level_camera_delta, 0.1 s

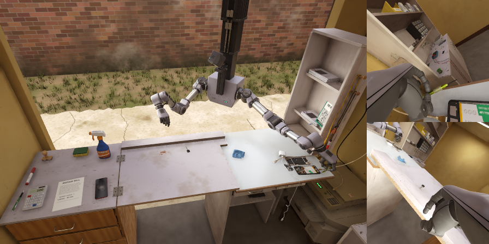R -128 986 1387, 10 98 -18, 48 -20 -85, 5, tips 15 32 124, 22 61 125, 5 43 74, -11 40 66, -27 38 60. L 947 1051 978, 21 97 -10, -60 21 77, 0, tips 15 -38 108, 22 -54 110, 5 -44 63, -12 -42 56, -28 -39 51. Base. Camera 1086, 0 57 82, 100 0 0

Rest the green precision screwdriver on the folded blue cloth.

R500500500t500500500i500500500m500500500r500500499l499500500 L498480504500500500500t501494497i499506497m500500500r500500500l500500500 B500500500
